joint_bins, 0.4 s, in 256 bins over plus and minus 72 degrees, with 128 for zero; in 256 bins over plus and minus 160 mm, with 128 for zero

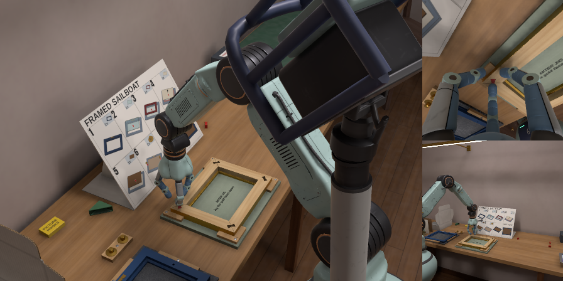R joints 17 33 100 4 39 147, 480 -150 55, 1 0 -100, -97 -23 -1, 30, tips 0 -23 146, 20 12 147, -20 12 147. Torso joints 280. Base. Camera -110 740 1021, 38 -71 -59, -88 -47 0

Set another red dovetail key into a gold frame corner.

125 120 134 131 105 137 67 128 128 128 127 127 128 129 127 128 128 128 128 128
